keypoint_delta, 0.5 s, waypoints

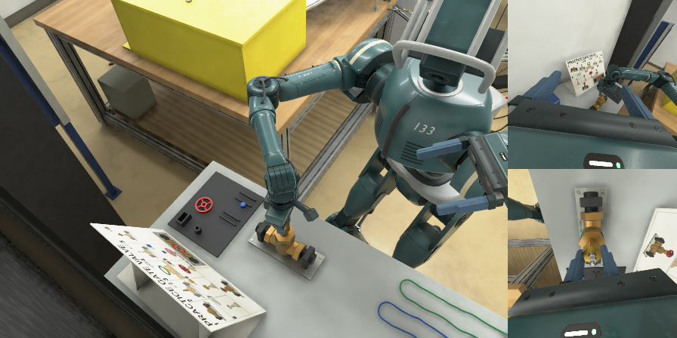R -9 927 514, 0 100 0, -42 0 -91, 30. L 257 579 395, -97 26 -2, -1 3 100, 110. Base. Camera 1077, -8 79 60, 100 10 0

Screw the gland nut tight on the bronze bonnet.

R499500501518500455481500540 L500500500 B500500500
